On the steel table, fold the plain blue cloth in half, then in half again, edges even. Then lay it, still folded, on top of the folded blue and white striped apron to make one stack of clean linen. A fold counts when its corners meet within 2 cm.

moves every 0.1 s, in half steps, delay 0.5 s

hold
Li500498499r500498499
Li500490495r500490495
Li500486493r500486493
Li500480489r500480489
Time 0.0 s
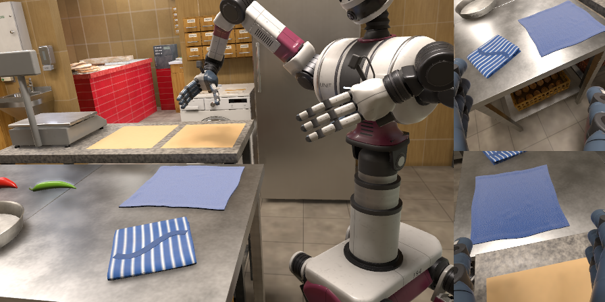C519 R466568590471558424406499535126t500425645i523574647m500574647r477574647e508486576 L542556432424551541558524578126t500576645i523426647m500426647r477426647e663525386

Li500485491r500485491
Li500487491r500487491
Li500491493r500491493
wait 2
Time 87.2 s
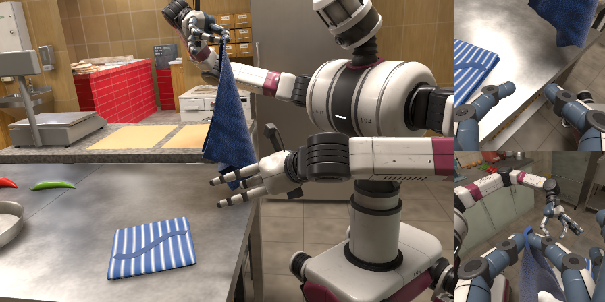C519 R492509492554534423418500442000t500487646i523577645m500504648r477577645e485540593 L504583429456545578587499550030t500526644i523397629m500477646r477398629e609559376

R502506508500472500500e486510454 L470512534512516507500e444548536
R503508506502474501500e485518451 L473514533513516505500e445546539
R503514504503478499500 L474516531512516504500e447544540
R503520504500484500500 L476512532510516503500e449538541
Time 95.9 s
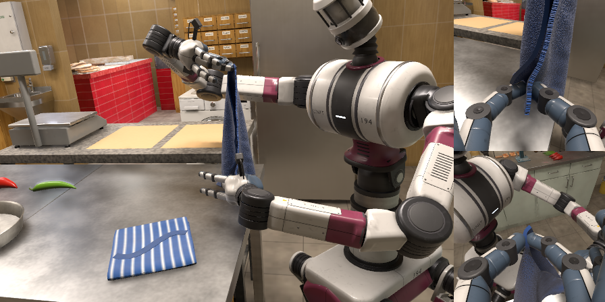C519 R495528498584534457454500411000t500487647i523577645m500504648r477577645e479552581 L495600474485510598599500515000t500509646i523410638m500491648r477408638e581603401

R494500511500504500500 L494486499497498501500r500505502
R486498522499508502500 L488474501495496502500r500505502
R480496533499512502500 L484462500492496502500r500504502
R472496544498516504500 L477448501490494506500
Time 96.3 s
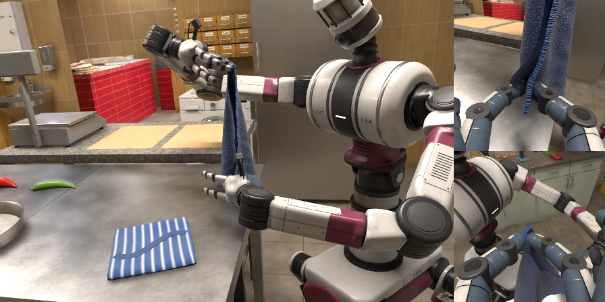C519 R495528498584534457454500411000t500487647i523577645m500504648r477577645e479552581 L495600474485510598599500515000t500509646i523418643m500491648r477414641e581603401

R468496551498520504500 L470434502487492507500
R465496556498522504500 L468428501486492506500
R464496558500522504500 L466426500485490508500e473434492
R462496557500522504500 L466428500485490508500e473432495
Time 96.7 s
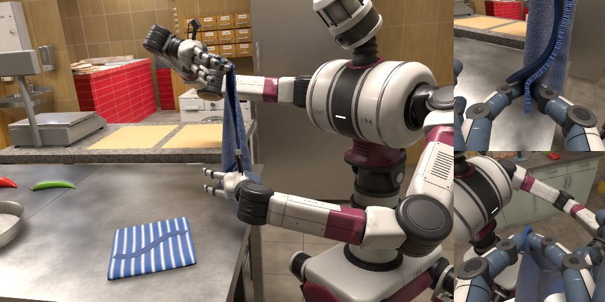C519 R493528501582534453451500413000t500487647i523577645m500504648r477577645e480552586 L493596474483513598599501517000t500509646i523423645m500491648r477420644e579599400

R462494557498522504500 L466428500485490508500e473434499
R464494558498524504500 L466428500486490506500e473436504
R464494558498524504500 L466426500486490506500e474434506
R464496558500522504500 L467426503485492508500e475432512
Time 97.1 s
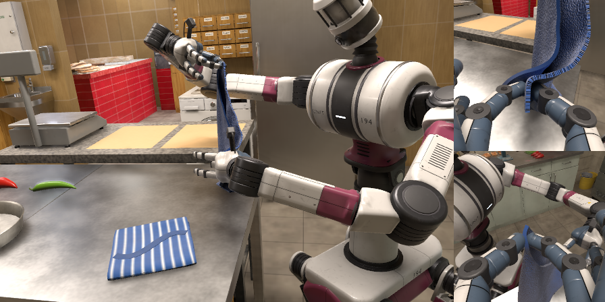C519 R487527510574535443440497420000t500487647i523577645m500504648r477577645e483553594 L488585474479520596598507521000t500508646i523423645m500490648r477422645e575592399

R462496557500522504500 L465428502486492509500e476432514
R460500553500522504500 L465434502485490508500
R458504548498522504500 L465442502485488508500
R454510543500522504500 L463450505485488508500
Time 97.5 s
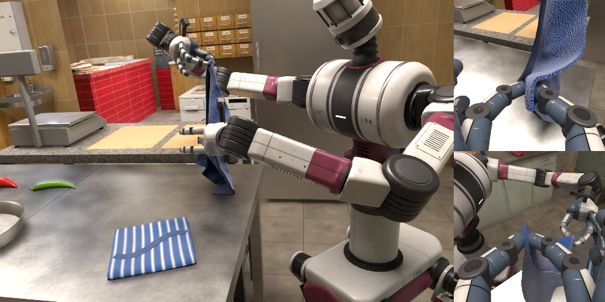C519 R479526521563536431428495431000t500488647i523577645m500504648r477577645e489553605 L480570474471529591596514526000t500508646i523423645m500490648r477423645e569578399

R450516539502522505500 L461460509482488508500
R446520532502524505500 L460470510482488508500
R445524530502524505500 L460476510482488508500
R444526529502522505500 L459478509482486508500
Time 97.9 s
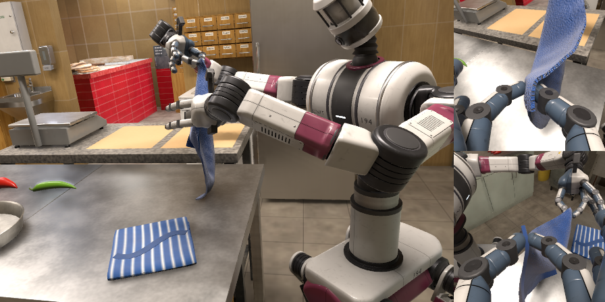C519 R471526533550538422418492444000t500488646i523577645m500504648r477577645e494553613 L473555474464537586593522530000t500508646i523423645m500490648r477423645e564563402

R444528529502522505500 L458478511481486510500
R444528529502522505500 L458478511481486510500
R446526528501522507500 L459478512481488510500
R451522524502520505500 L465480511482488508500
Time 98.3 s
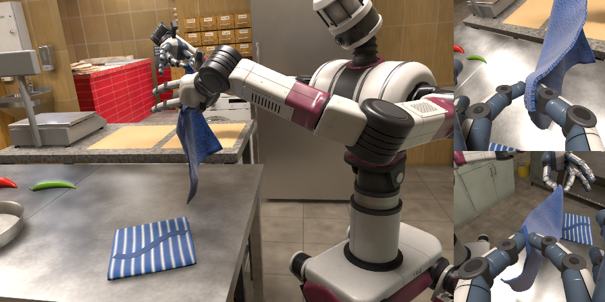C519 R459529542533539414409489460000t500488646i523577645m500504648r477577645e498554618 L464546476454545576588532534000t500508646i523423645m500490648r477423645e559550409

R457520520502518505500 L470484509486490506500
R467514514501514503500 L477488506490492506500
R478510511501510503500 L485492503493494505500
R488506505 L492494502
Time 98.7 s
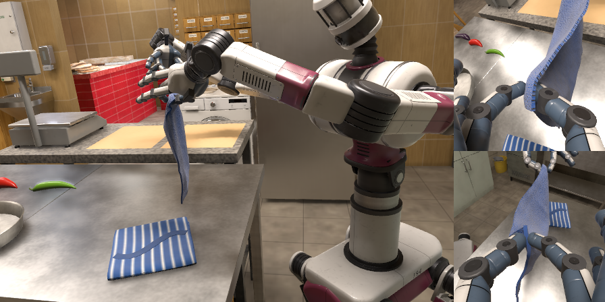C519 R448534547520541411405487472000t500488646i523577645m500504648r477577645e499555620 L456543478446551567584541537000t500508646i523423645m500490648r477423645e557544415

hold
hold
R500500500
hold
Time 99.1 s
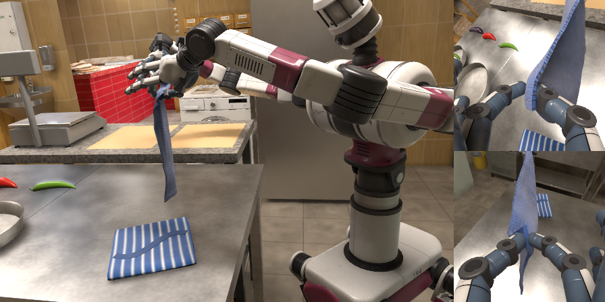C519 R439538552508542409403484484000t500488646i523577645m500504648r477577645e500556621 L449539480439555557579549537000t500508646i523423645m500490648r477423645e554538422

hold
hold
hold
hold
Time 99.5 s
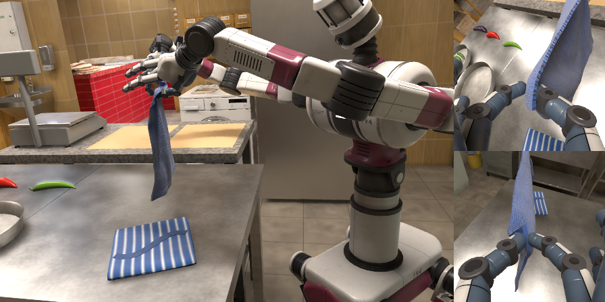C519 R437539552505542409402483486000t500488646i523577645m500504648r477577645e501556621 L448539480438555556578550538000t500508646i523423645m500490648r477423645e554537423

hold
hold
hold
hold
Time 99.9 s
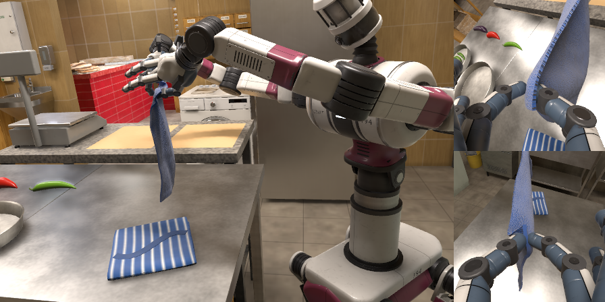C519 R437539552505542409402483486000t500488646i523577645m500504648r477577645e501556621 L448539480438555555578550538000t500508646i523423645m500490648r477423645e554537423

hold
hold
hold
hold
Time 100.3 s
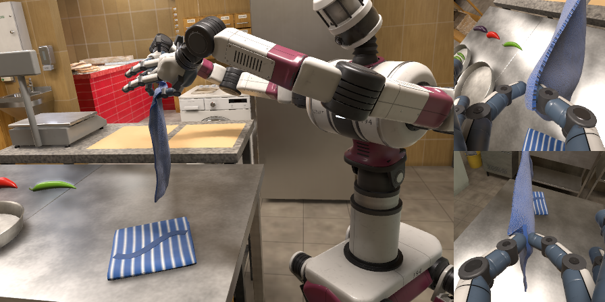C519 R437539552505542409402483486000t500488646i523577645m500504648r477577645e501556621 L448539480438555556578550538000t500508646i523423645m500490648r477423645e554537423

hold
hold
hold
hold
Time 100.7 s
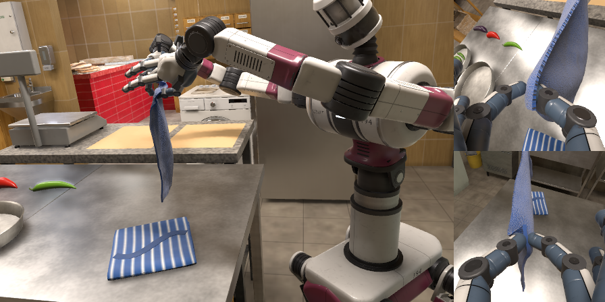C519 R437539552505542409402483486000t500488646i523577645m500504648r477577645e501556621 L448539480438555556578550538000t500508646i523423645m500490648r477423645e554537423

hold
hold
hold
hold
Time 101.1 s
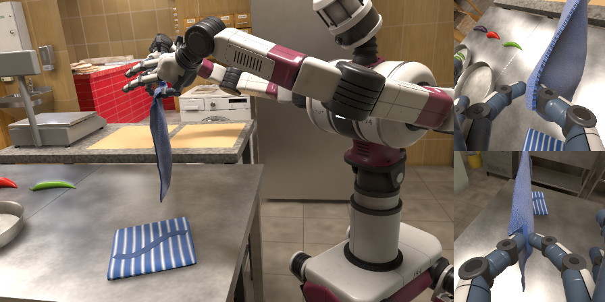C519 R437539552505542409402483486000t500488646i523577645m500504648r477577645e501556621 L448539480438555556578550538000t500508646i523423645m500490648r477423645e554537423

hold
hold
hold
hold
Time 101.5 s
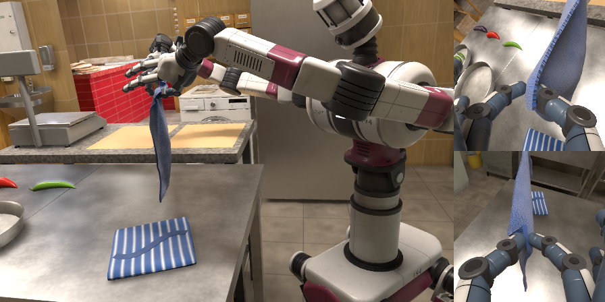C519 R437539552505542409402483486000t500488646i523577645m500504648r477577645e501556621 L448539480438555556578550538000t500508646i523423645m500490648r477423645e554537423

hold
hold
hold
R504508500 L503510499498500499500
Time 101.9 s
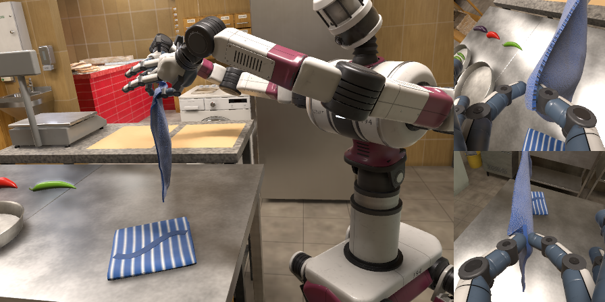C519 R437539552505542409402483486000t500488646i523577645m500504648r477577645e501556621 L448539480438555556578550538000t500508646i523423645m500490648r477423645e554537423

R508516502 L507522499499500497500
R513528505503502499500 L512536499498502495500
R520536506504502500500 L518544501499502493500
R531540505506500501500 L530546503499504490500
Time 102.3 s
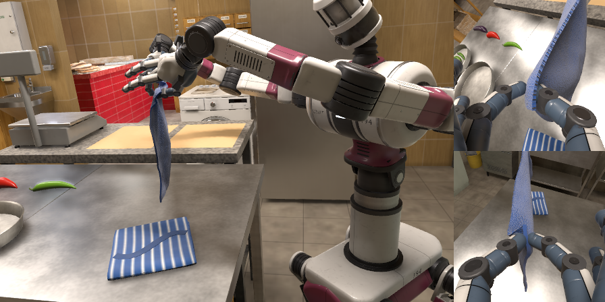C519 R437539552505542409402483486000t500488646i523577645m500504648r477577645e501556621 L448539480438555556578550538000t500508646i523423645m500490648r477423645e554537423

R542540507505500498500 L541544504499504490500
R554538509506500497500 L552542505499504488500
R562538511505500496500 L560540507502502488500
R567536511505500496500 L566536508502504483500
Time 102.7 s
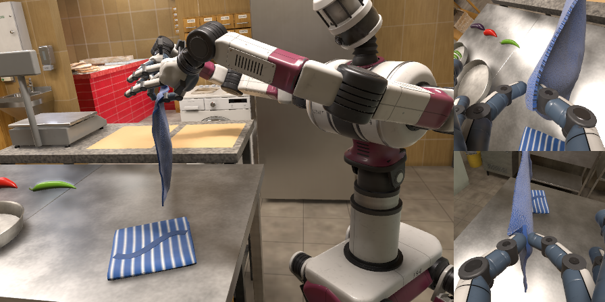C519 R439542553505543410402483487000t500488646i523577645m500504648r477577645e503557624 L449543480439557555579549537000t500508646i523423645m500490648r477423645e554539421

R569536510506500494500 L568536509503506481500
R572536509507500490500e562496533 L572534509503506481500
R576534511508500489500e565488531 L574534510502508479500
R577532512509500487500e561496526 L575534509502508479500
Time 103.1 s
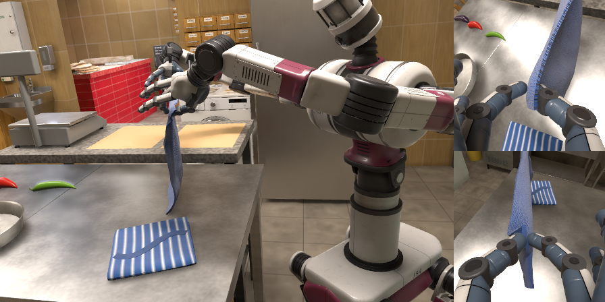C519 R447551554505546411402484487000t500488646i523577645m500504648r477577645e512558631 L457552481444561556583544535000t500508646i523423645m500490648r477423645e558542414

R576536511509500487500e557508521 L574538510502508476500
R570540508508498486500e551514519 L570542508502508476500
R569544510509498484500e551514516 L567544511499510477500
R567548511509498484500e545520513 L565546510498508478500
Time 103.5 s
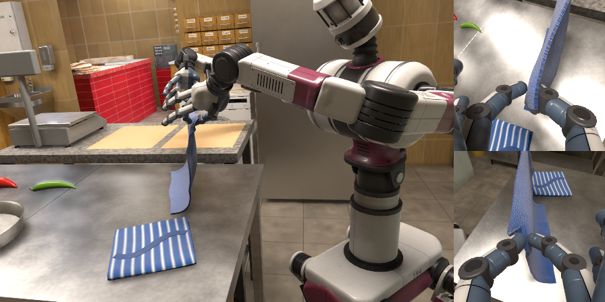C519 R461559556506549413401489487000t500488646i523577645m500504648r477577645e525558639 L472560482453566559588533534000t500508646i523423645m500490648r477423645e563544406

R557552508509498484500 L557550508496508478500
R536554506508498489500 L534554505494506481500
R512558502510500494500 L512560504494504486500
R489562499510500499500 L488562501492502489500
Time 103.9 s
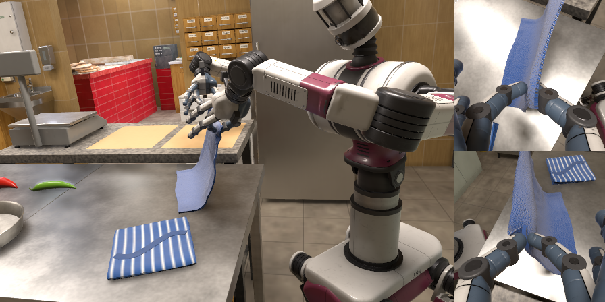C519 R477566558510554416401499487000t500488646i523577645m500504648r477577645e537559644 L487568484467571562594518529000t500508646i523423645m500490648r477423645e567547401

R475560496508498502500 L474562497491500491500
R462556495506498506500e470492493 L462556495492500493500
R453550495505500507500 L454550493495500497500
R449546493505500507500 L449544493496500500500
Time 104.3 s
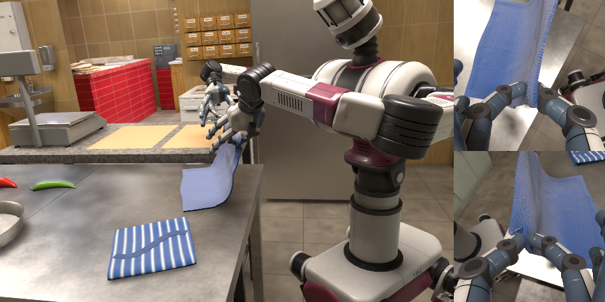C519 R489577560517557420401509486000t500488646i523577645m500504648r477577645e546562646 L499578486480577561597505524000t500508646i523423645m500490648r477423645e569550399

R449542493503500511500 L446542494495498502500
R451540494502500513500 L448540495494498503500
R454538493500502513500 L454538493495500504500
R464530494499502511500 L464530494495500504500
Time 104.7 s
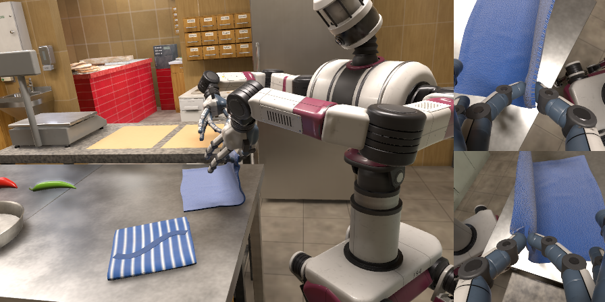C519 R483591559516562423401509486000t500488646i523577645m500504648r477577645e541561645 L493592486487581557597500523000t500508646i523423645m500490648r477423645e562556404

R476520498500502509500 L477520497
R488510501 L489510499
R497502501501500503500
R500500500 L498500499499500502500
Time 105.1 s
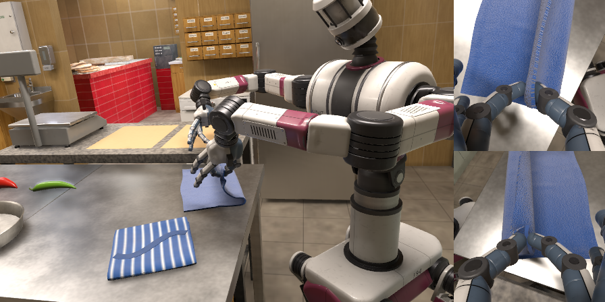C519 R474599558513564424401503486000t500488646i523577645m500504648r477577645e535561643 L484600484486583554597501524000t500508646i523423645m500490648r477423645e558558409

hold
R500500500
hold
hold
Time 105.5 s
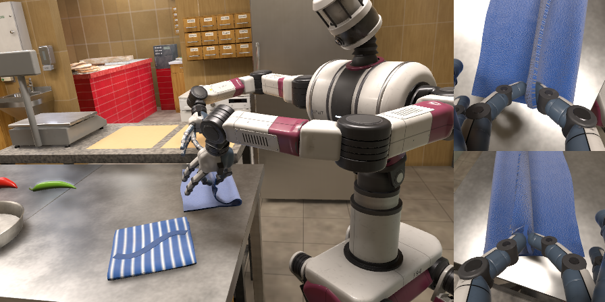C519 R468603557509564424401497486000t500488646i523577645m500504648r477577645e532562642 L478605484485584553597503523000t500508646i523423645m500490648r477423645e556560413

L500500500
R494508499502500501500 L492506498499500502500
R486516497503500504500 L482514495500500504500
R478524495504500505500 L473524492500500504500
R473530495506500506500 L468528492499498506500
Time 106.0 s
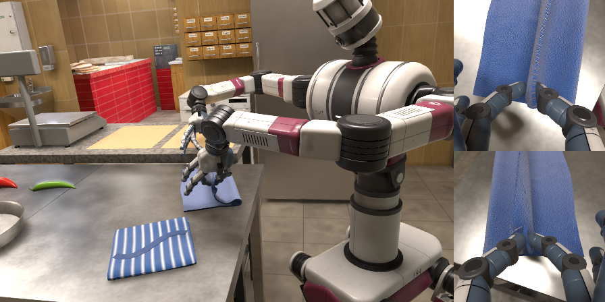C519 R468603557509564424401497486000t500488646i523577645m500504648r477577645e532562642 L478605483484584552597504523000t500508646i523423645m500490648r477423645e556560413

R473530495506502506500 L468528492
R477530497506502506500 L472526494498500504500
R481528497506502506500 L478526495
R485528499506500506500 L482524495
R489522499506500506500 L486522497
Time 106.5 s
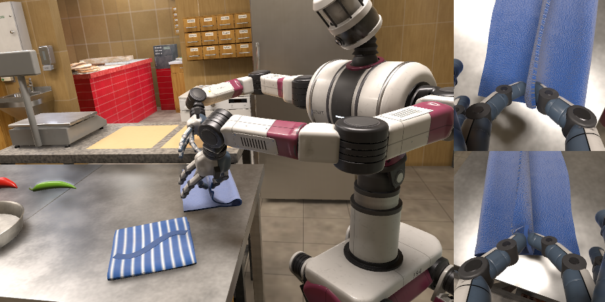C519 R466606556507566425401495486000t500488646i523577645m500504648r477577645e529562641 L475608483483584552597506523000t500508646i523423645m500490648r477423645e555562414

R491518500 L488518496
R496510500 L492510498
R498504499502500501500
hold
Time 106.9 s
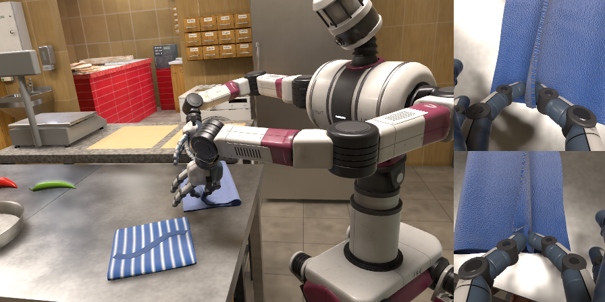C519 R460613555504570428401492487000t500488646i523577645m500504648r477577645e525562639 L468614481481584551597508523000t500508646i523423645m500490648r477423645e552566419

hold
hold
R499500502 L494500499
R500500504 L487500500
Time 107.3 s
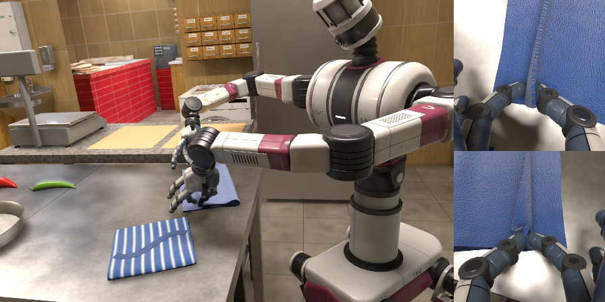C519 R459617555503571430401490486000t500488646i523577645m500504648r477577645e524562639 L466617481480584551597508523000t500508646i523423645m500490648r477423645e551567421

L484500500
R500500504i500501500m500480489 L484500500r500499500
R499500502t500509495i500507497m500488492r500507497 L489500499t500493496i500493497m500514493r500493497
R497498501t500498498i500517491m500504497r500516491 L494500499t500504498i500484491m500500497r500486492
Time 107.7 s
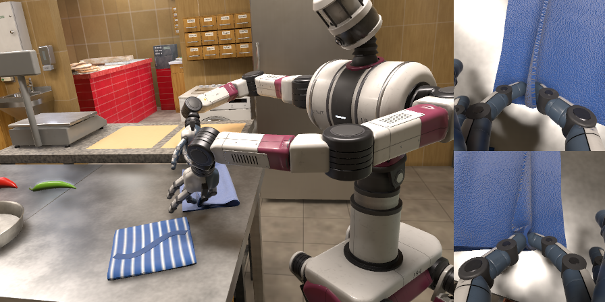C519 R459617555502572430401490486000t500488646i523577645m500504648r477577645e524562639 L466617481480584551597509523000t500508646i523423645m500490648r477423645e551567421

R496498498t500491499i500518488m500514499r500516491 L496498498t500512499i500480488m500491499r500480487
R494496499t500489499i500517488m500515499r500513491 L496498498t500514499i500484489m500489499r500482487
R495496497t500490500i500511491m500513500r500512490 L496496498t500512500i500488491m500490500r500488491
R495496497t500495500m500506500r500509493 L496496500t500506500m500495500r500494495
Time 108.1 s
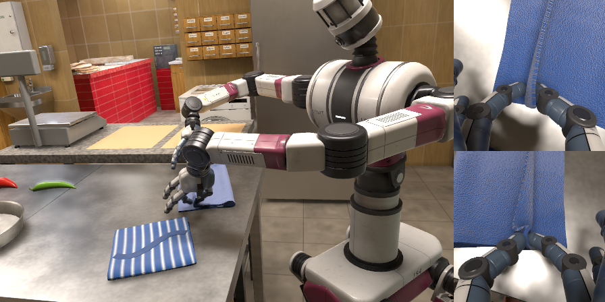C519 R459617556502572430401490486000t500488646i523578645m500504648r477578645e524562639 L463617481480584551597509523000t500508646i523422645m500490648r477422645e550567424

R491496495501500503500m500501500 L494496499501500503500
R487496495502502505500 L494496499
R479496493506502510500 L493494496500500504500
R473496490507502513500 L494492499499500506500
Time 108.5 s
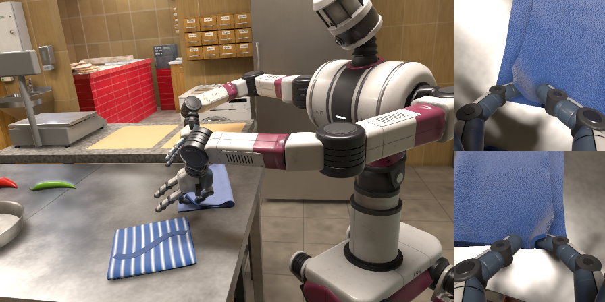C519 R458616556502572430401490486019t500481645i523598633m500517646r477595635e523562638 L462617480480584551597509523018t500518645i523402633m500483646r477402633e549567425

R471496491508502515500 L492492498498500508500
R471494491509502516500 L492492498496500507500
R469492490509502516500 L492490498498500508500
R467490489508502518500 L491486500498500508500
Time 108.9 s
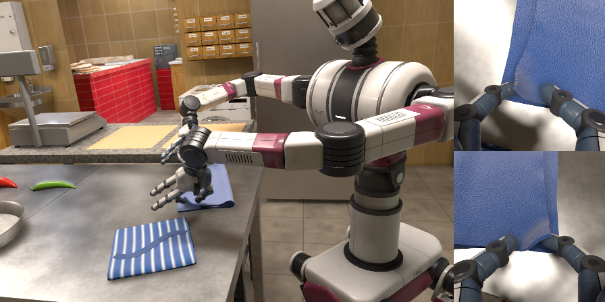C519 R455615555499573432402487487025t500478645i523602629m500520646r477603629e522562638 L461615480479583551597510523024t500522645i523397629m500480646r477398629e549567426

R473486492509504516500 L494482499499500506500
R480474494509504509500t500496500m500505500 L496472500500500504500t500505500m500495500
R498452499507502492500t500493500m500508500 L504454502500500500500t500508500m500492500
R515434506503500477500t500493500 L512438504501500494500t500507500
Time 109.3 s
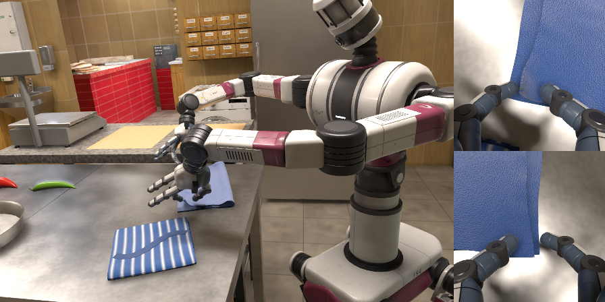C519 R449614553491576436403478487025t500478645i523602629m500520646r477603629e520562636 L459614480475583550596515523024t500522645i523397629m500480646r477398629e549566425

R523434508502500471500 L515440506502500492500
R521444507503498474500 L512450504502500492500
R512468502502498483500 L506472501
R504488500
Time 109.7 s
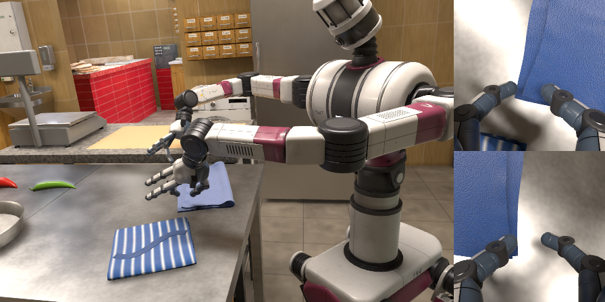C519 R444610552484579441405471487028t500476645i523602629m500522646r477603629e517562635 L458609480472582550595519523028t500524645i523397629m500478646r477398629e550564424

hold
hold
hold
R497506476499504502500 L498508499499496497500t500495500m500505500
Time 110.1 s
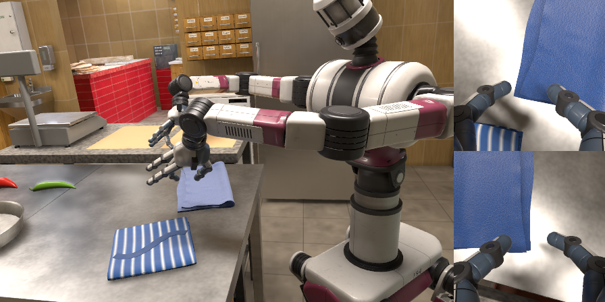C519 R449597553498581442402488487040t500471645i523602629m500528646r477603629e514561633 L461598480475583550596514523039t500529645i523397629m500472646r477398629e550558424

R493510449499506502500 L496514500500492496500
R489514424501510503500 L493522501500490491500t500495500
R488516409500512504500 L491526500499488488500t500495500m500504500
R489518403500512504500 L491526500499486488500t500497499i500501501m500504499
R488518400500512504500 L491526500499486490500t500498500i500500501m500502500
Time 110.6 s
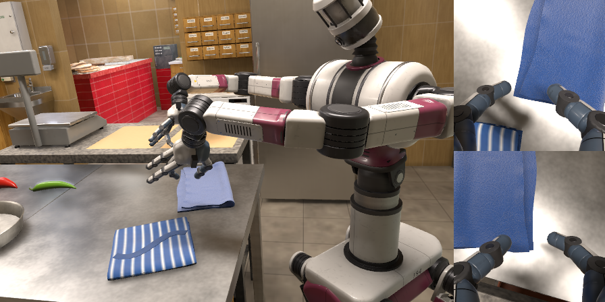C519 R449597553499581442401490487040t500470645i523602629m500528646r477603629e513561633 L461597480476583550596514523040t500530645i523397629m500472646r477398629e550557424

R487518398500514504500e449504447 L491526500499486490500t500497499i500501501m500505499r500501501
R488520400499514506500 L491528500499486488500t500499501i500500499m500500501r500499500
R489522406499512506500 L491528500501486489500t500497499i500501500m500505499r500501501
R489522415499512506500 L492528498500488491500t500500501i500497497m500499501r500500499
